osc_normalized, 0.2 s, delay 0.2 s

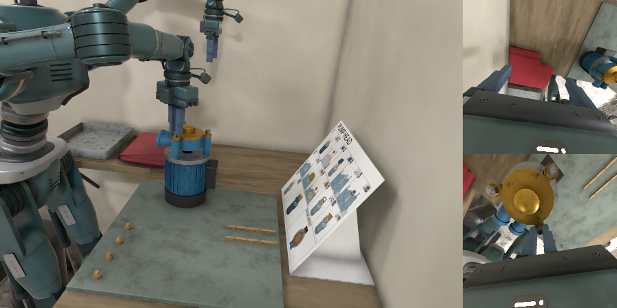R 405 -13 247, 0 0 -100, 83 -56 0, 13. L 440 373 396, 0 0 -100, 0 -100 0, 110. Base. Camera 602 -899 553, -5 93 -38, 99 8 8

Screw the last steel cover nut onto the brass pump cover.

[0.000, 0.000, 0.000, 0.001, 0.000, -0.159, 0.87, 0.000, 0.000, 0.000, 0.000, 0.000, 0.000, -1.00, 0.000, 0.000, 0.000]
